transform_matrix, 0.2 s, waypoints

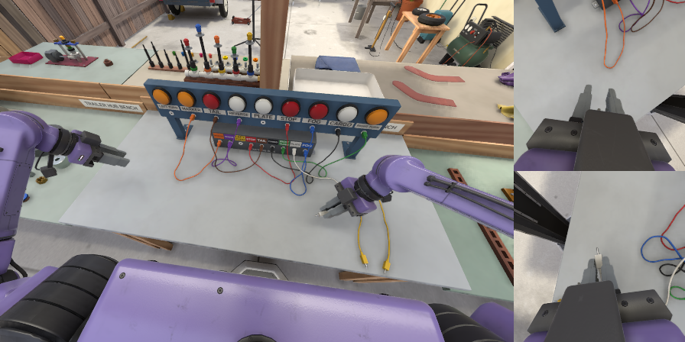R 335 -183 119, -18 46 -87, 94 35 0, 12. L 409 489 183, 35 -35 -87, -71 -71 0, 29. Base. Head 7 56. Camera 120 9 624, 55 7 -83, 12 -99 0
right matrix: -0.304 0.936 -0.177 0.335 0.813 0.352 0.465 -0.183 0.497 -0.002 -0.868 0.119; gripper: 0.012
left matrix: 0.614 -0.706 0.354 0.409 -0.611 -0.708 -0.354 0.489 0.501 0.001 -0.866 0.183; gripper: 0.029
base: 0.000 0.000 0.000
head: 0.123 0.979

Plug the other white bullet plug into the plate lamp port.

right matrix: -0.110 0.992 -0.065 0.361 0.859 0.127 0.496 -0.151 0.500 -0.001 -0.866 0.137; gripper: 0.000
